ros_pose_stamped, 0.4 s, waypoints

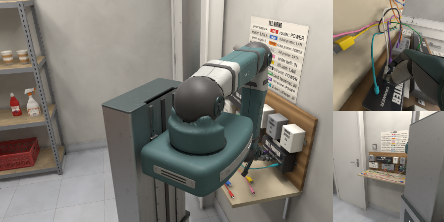R 108 542 968, 59 60 -54, -72 70 0, 1, tips 13 37 123, 17 60 125, 6 45 63. Base. Camera 341 -522 1664, -53 74 -41, 82 57 -3
pose: {position: {x: 0.1076, y: 0.5421, z: 0.9679}, orientation: {x: -0.342, y: 0.809, z: 0.185, w: 0.441}}
gripper: {position: 0.0010}
thumb: {thumb_x: 0.0132, thumb_y: 0.0365, thumb_z: 0.1227}
index: {index_x: 0.0166, index_y: 0.0601, index_z: 0.1247}
middle: {middle_x: 0.0062, middle_y: 0.0450, middle_z: 0.0627}
base: {forward: 0.0000, left: 0.0000, turn_left: 0.000}

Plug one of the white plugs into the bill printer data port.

pose: {position: {x: 0.1146, y: 0.5499, z: 0.9659}, orientation: {x: -0.338, y: 0.810, z: 0.182, w: 0.442}}
gripper: {position: 0.0000}
thumb: {thumb_x: 0.0190, thumb_y: 0.0691, thumb_z: 0.1059}
index: {index_x: 0.0225, index_y: 0.0257, index_z: 0.1057}
middle: {middle_x: 0.0062, middle_y: 0.0450, middle_z: 0.0626}
